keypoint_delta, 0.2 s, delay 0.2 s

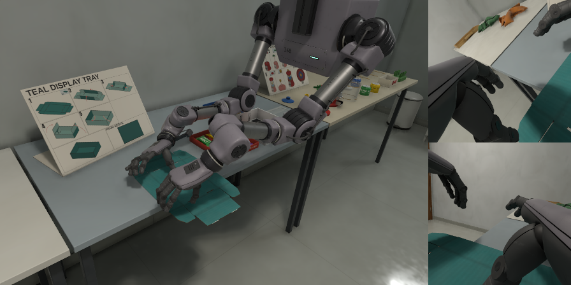R -141 583 788, 17 72 -67, -61 -46 -64, 96, tips 21 -39 106, 29 132 105, 5 133 106, -19 133 102, -45 125 82. L -66 546 643, -17 99 -4, 94 17 29, 70, tips 15 -5 124, 24 -89 126, 5 -90 125, -15 -89 122, -37 -89 109. Base. Camera 1378, 3 49 87, 100 -6 0

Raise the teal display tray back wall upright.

R505508501497501497499496499t490501501i499500501m500500500r500499500l500500500 L456514502572475523563529517t500500500i500500500m500500500r500500500l500500500 B500500500
